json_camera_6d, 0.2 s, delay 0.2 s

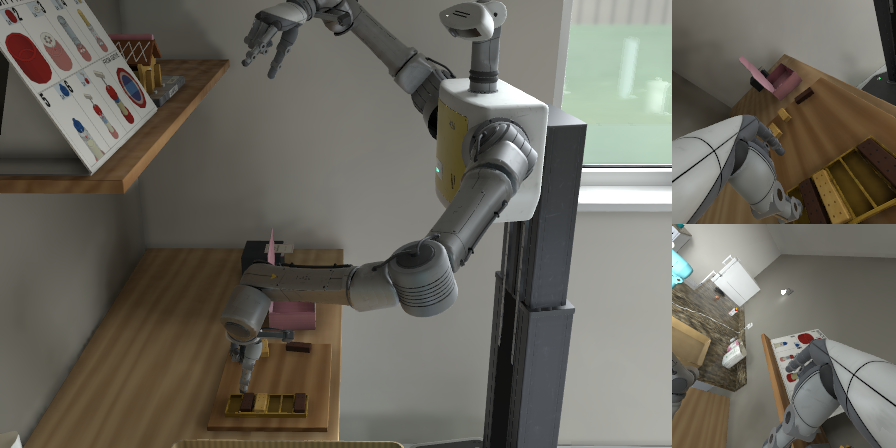R -148 -314 1515, -43 89 13, -40 -6 -91, 68, tips 9 -6 134, 17 108 136, 7 47 80, -10 44 72. L -184 311 1573, -13 92 37, 5 38 -92, 44, tips 12 -9 134, 16 -92 135, 7 -47 79, -11 -43 71. Base. Camera 1784, -1 -93 -37
{"right": {"position": [-0.148, -0.314, 1.515], "rotation": [0.809, 0.446, -0.384, -0.400, -0.061, -0.914], "gripper": 0.068, "thumb": [0.009, -0.006, 0.134], "index": [0.017, 0.108, 0.136], "middle": [0.007, 0.047, 0.080], "ring": [-0.010, 0.044, 0.072]}, "left": {"position": [-0.184, 0.311, 1.573], "rotation": [0.990, 0.104, 0.095, 0.049, 0.382, -0.923], "gripper": 0.044, "thumb": [0.012, -0.009, 0.134], "index": [0.016, -0.092, 0.135], "middle": [0.007, -0.047, 0.079], "ring": [-0.011, -0.043, 0.071]}, "base": [0.000, 0.000, 0.000]}

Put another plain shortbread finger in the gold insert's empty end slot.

{"right": {"position": [-0.150, -0.313, 1.516], "rotation": [0.809, 0.445, -0.384, -0.400, -0.061, -0.914], "gripper": 0.068, "thumb": [0.010, -0.006, 0.134], "index": [0.017, 0.108, 0.136], "middle": [0.006, 0.047, 0.080], "ring": [-0.011, 0.043, 0.072]}, "left": {"position": [-0.203, 0.273, 1.663], "rotation": [0.982, -0.028, 0.187, 0.184, 0.375, -0.909], "gripper": 0.044, "thumb": [0.011, -0.009, 0.134], "index": [0.016, -0.092, 0.135], "middle": [0.007, -0.047, 0.080], "ring": [-0.011, -0.043, 0.071]}, "base": [0.000, 0.000, 0.000]}
